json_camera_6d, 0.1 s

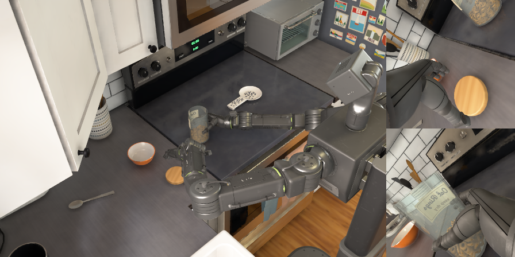R 25 -12 1808, -86 47 -20, -47 -59 66, 76, tips 13 -6 104, 18 83 105, 4 82 106, -10 83 103, -23 89 85. L -63 150 1653, -16 77 62, 47 61 -64, 81, tips 13 11 102, 18 -92 102, 3 -94 102, -10 -96 98, -24 -92 83. Camera 1293, -4 -73 -68
{"right": {"position": [0.025, -0.012, 1.808], "rotation": [-0.197, -0.657, -0.728, -0.473, -0.586, 0.657], "gripper": 0.076, "thumb": [0.013, -0.006, 0.104], "index": [0.018, 0.083, 0.105], "middle": [0.004, 0.082, 0.106], "ring": [-0.010, 0.083, 0.103], "little": [-0.023, 0.089, 0.085]}, "left": {"position": [-0.063, 0.150, 1.653], "rotation": [0.866, -0.192, 0.461, 0.474, 0.606, -0.638], "gripper": 0.081, "thumb": [0.013, 0.011, 0.102], "index": [0.018, -0.092, 0.102], "middle": [0.003, -0.094, 0.102], "ring": [-0.010, -0.096, 0.098], "little": [-0.024, -0.092, 0.083]}}

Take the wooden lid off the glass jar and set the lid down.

{"right": {"position": [0.025, -0.011, 1.808], "rotation": [-0.200, -0.658, -0.726, -0.473, -0.584, 0.659], "gripper": 0.061, "thumb": [0.014, 0.039, 0.102], "index": [0.017, 0.061, 0.107], "middle": [0.004, 0.053, 0.102], "ring": [-0.010, 0.079, 0.104], "little": [-0.023, 0.089, 0.085]}, "left": {"position": [-0.064, 0.149, 1.654], "rotation": [0.866, -0.192, 0.462, 0.475, 0.606, -0.639], "gripper": 0.081, "thumb": [0.013, 0.017, 0.100], "index": [0.017, -0.095, 0.101], "middle": [0.003, -0.095, 0.102], "ring": [-0.010, -0.097, 0.098], "little": [-0.024, -0.094, 0.082]}}
